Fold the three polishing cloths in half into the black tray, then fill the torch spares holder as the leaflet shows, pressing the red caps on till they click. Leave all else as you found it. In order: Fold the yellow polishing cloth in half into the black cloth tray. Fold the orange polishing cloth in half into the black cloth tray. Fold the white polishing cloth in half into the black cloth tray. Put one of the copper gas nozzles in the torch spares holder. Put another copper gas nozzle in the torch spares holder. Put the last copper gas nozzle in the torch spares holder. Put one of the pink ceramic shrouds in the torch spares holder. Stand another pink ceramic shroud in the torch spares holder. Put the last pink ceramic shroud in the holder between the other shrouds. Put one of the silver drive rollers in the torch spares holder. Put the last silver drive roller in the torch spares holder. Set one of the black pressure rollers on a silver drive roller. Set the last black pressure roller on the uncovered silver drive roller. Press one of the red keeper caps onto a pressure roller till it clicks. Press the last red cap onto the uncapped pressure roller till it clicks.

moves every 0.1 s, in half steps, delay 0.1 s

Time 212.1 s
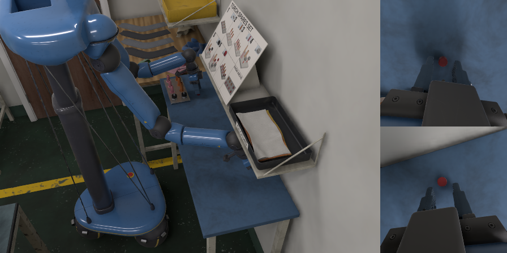C543 R563797496548587507513501401035e457743512 L499795643519598498489500401037e409749631

hold
R504502502 L500504500
R508504502 L500508500
R512504502498500500500 L502512500
R516506504 L502514500
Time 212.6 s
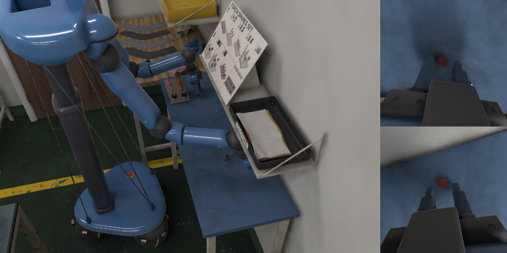C543 R564797496548587507513501401035e458743512 L499795643519598498489500401037e409749631

R518508506 L502516498
R518506504 L502516498
R512504502 L502512500
R508502502 L502506500
R504502502 L500502500
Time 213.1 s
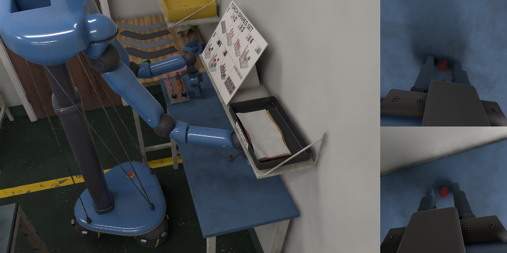C543 R568799497548588506513500401035e462740512 L499800643519598498489500401037e410749631

L500500500498500500500
hold
R500498500500500500496 L500500502500500500496
hold
R500500500500500500496 L500500500500500500496
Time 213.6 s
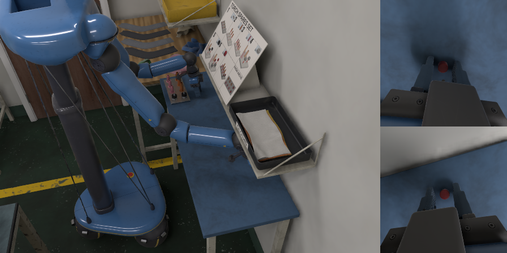C543 R569799498548587506513500401035e463740512 L499800643519598497489500401037e410749631

R498500500
L500498500500500500496
R500500500500500500496
L498498500500500500496
R500498500500500498496
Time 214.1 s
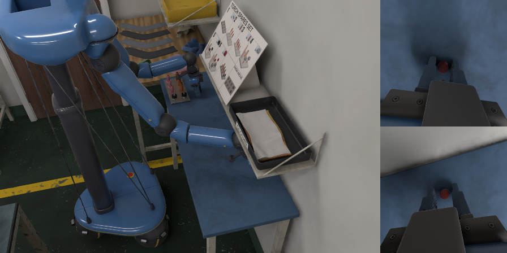C543 R569799498548588506513500401031e463740512 L500800643519598497489500401029e410748631

L500500500500500500496
R498500500500500500496
L500500500500500500496
R500498500500500500496
L500500500500500500496
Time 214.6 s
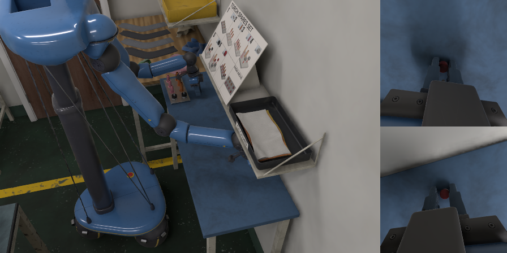C543 R568799498548587506513500401023e462740512 L499800643519598497489500401019e410748631

R500498500500500500496
R500500500 L500500500500500500496
R500500500500500500496 L500500500500500500505
R500500500500500500505
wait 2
R488492498 L498484498
R470484498 L496468498
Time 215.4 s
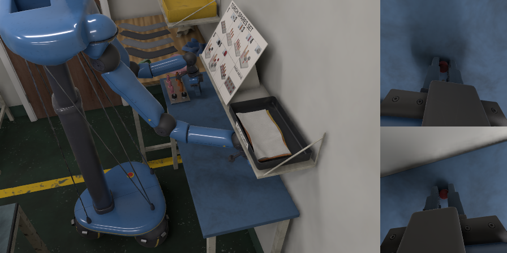C543 R568799498548587506514500401018e463740512 L499800643519598498489500401018e410748631

R446484501500496500500 L492462496
R428490505500494500500 L486462494
R424492513500492500500 L482468492
R428490521500488502500 L482476492
R434488533500486502500 L484482492
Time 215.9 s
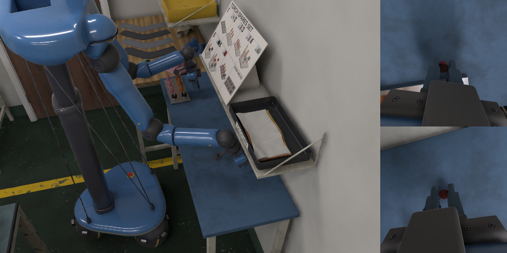C543 R552795499548587508518499402018e448748515 L496790641519598498489500401018e408749631

R438488545500484500500 L482486492
R439486553500482500500 L480488490
R441484559502480500500 L480488490
R443484563502480500500 L480490490
R445484563500480500500 L480492490
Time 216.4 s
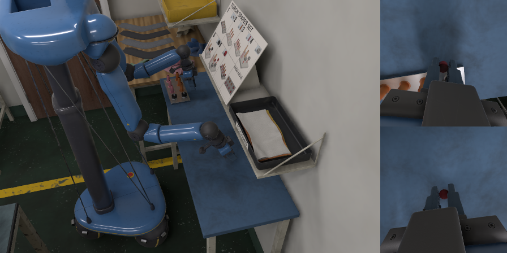C543 R535791513546587517534500406018e432753520 L491786639519598498489500401018e404751629

R447486563500480500500 L482496492
R449490563500480502500 L486498492
R451490565500480502500 L486500492
R451490565502480500500 L486500494
R451490565502480500500 L486498494
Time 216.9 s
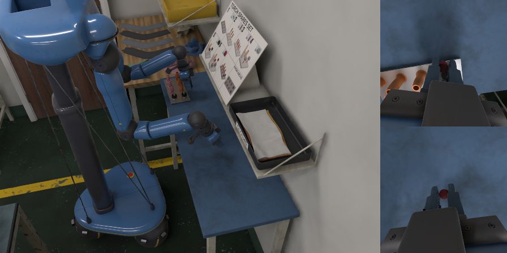C543 R520788531542588524551499414018e420755523 L487786637519598498489500401018e400752628

R451490565500480500500 L486498494
R453492567500480500500 L486500494
R455492568502480500500 L488500494
R457492568502480500500 L488500494
R457494566500480502500 L488500494
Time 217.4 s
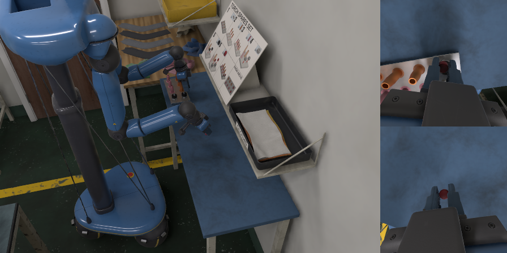C543 R507786549537587532566499425018e410756524 L483786635519598498489500401018e397753628

R457494566500480502500 L488500494
R457494568502480500500 L490502494
R459494570502478500500 L490504494
R463496568500480500500 L490504494
R473498552500486500500 L492504496
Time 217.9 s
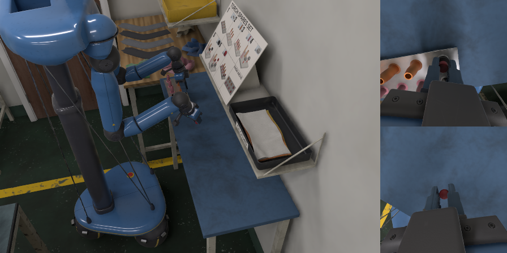C543 R496784568529588538580500440018e405755522 L480786634519598498489500401018e394754627

R482498534502490500500
R490498516 L498502500
hold
R500500500
hold
hold
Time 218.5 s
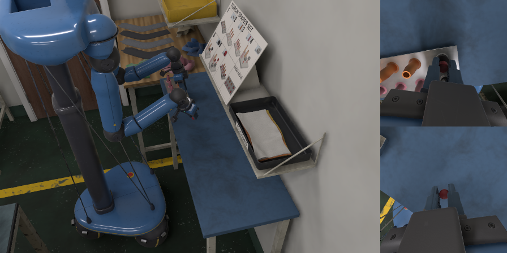C543 R492784575527587541583500445018e406755521 L479787633519598498489500401018e392754627

hold
L500502500
L500504500
L498504500
L498504500
L500504500
hold
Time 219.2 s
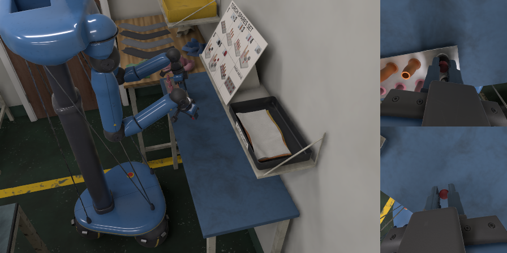C543 R492784575527587540583500444018e406755521 L479788633519598498489500401018e392754627

L500502500
L500504500
L500504500
L500504500
L500504500
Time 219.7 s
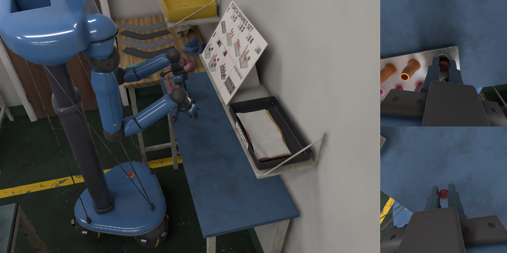C543 R492784575527587540583500444018e406755521 L479789633519598498489500401018e392754627

L500504500
hold
L500502500
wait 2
L500500500500500500490
hold
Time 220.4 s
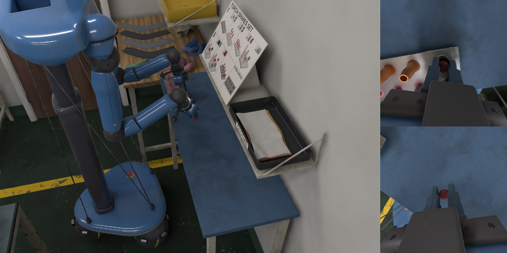C543 R492784575527587540583500444018e406755521 L479790633519598498489500401018e391754627

hold
L500502500
L500504500
L500506500
hold
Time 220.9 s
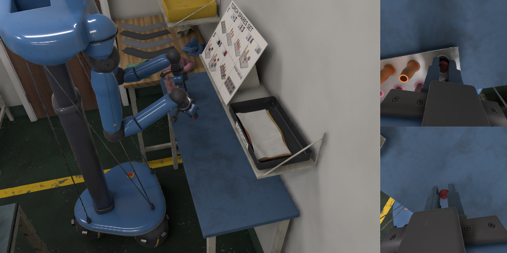C543 R492784575527587540583500444018e406755521 L479790633519598498489500401018e391754627

L500508500
L500510500
L500512500
L500514500500500500500
L500516500
L500518500
L502520500
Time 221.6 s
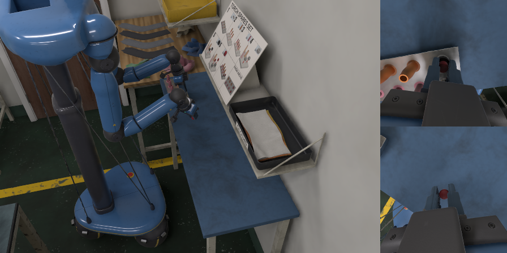C543 R492784574527587541583500444018e406755521 L479790633520598498489500401018e391754627

hold
L500520500
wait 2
L500522500
hold
L500524500
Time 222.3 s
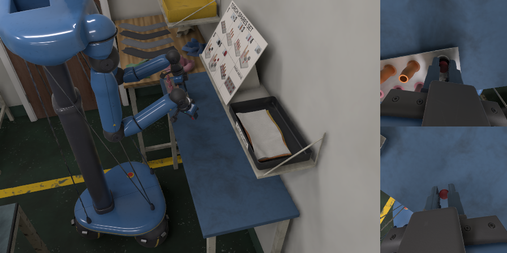C543 R492784574527587541583500444018e406755521 L479790633520598498489500401018e391754627

hold
L502524498
hold
L502526498
L502528498
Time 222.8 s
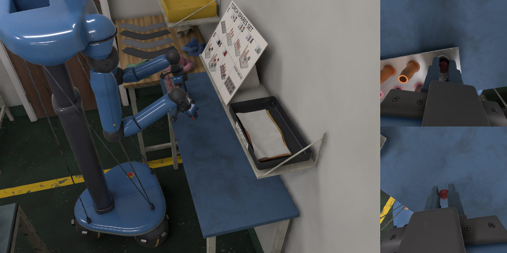C543 R492784574527587541583500444018e406755521 L479791633520598498489500401018e391754627

L502530498
hold
L502532498
L502534498
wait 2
L502528498
L502522498
L500516498
L500510498
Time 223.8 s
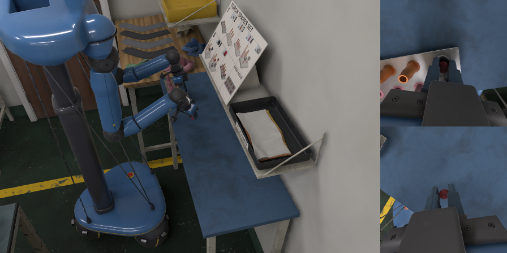C543 R492784574527587541583500444018e406755521 L479791633520598498489500401018e391754627

L500506498
L500500498
L500498498
L500494498
hold
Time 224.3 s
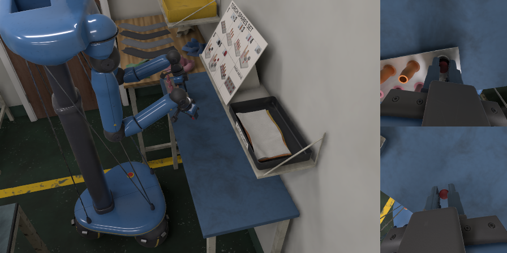C543 R492784575527587540583500444018e406755521 L479791633519598498489500401018e391754627

hold
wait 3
L498498498
hold
hold
hold
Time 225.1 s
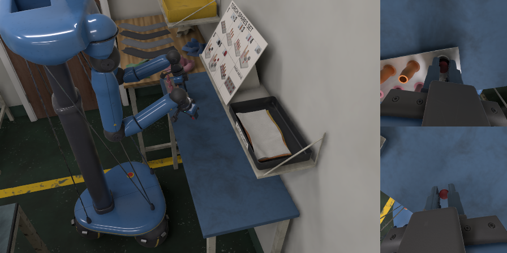C543 R492784575527587540583500444018e406755521 L479791633519598498489500401018e391754627

L500498500500500500500
hold
hold
hold
L500500500
hold
hold
hold
L500500500500500500516
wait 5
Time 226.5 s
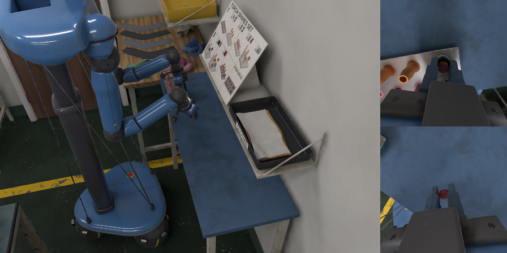C543 R492784575527587540583500444018e406755521 L479791633520598498489500401030e391754627

L500498500
R496498506500498500500 L498482500
R494500512 L500462500500498498500
R488500524500498502500 L502442510498498490500
R480502538500496502500 L504432522498496482503
